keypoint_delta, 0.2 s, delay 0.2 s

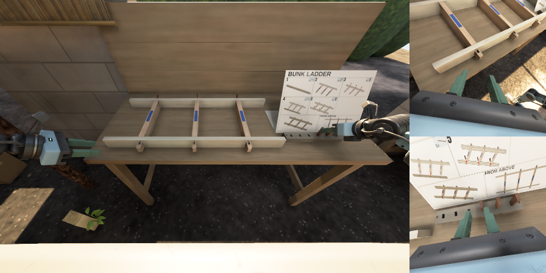R 552 434 426, -1 74 67, 100 0 2, 28. L -395 386 292, 51 71 49, 70 -1 -71, 46. Base. Head 0 48. Camera 529, 0 74 67, 100 0 0

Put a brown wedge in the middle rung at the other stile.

R508500500504501501504501499 L500500500 B500500500 E500500
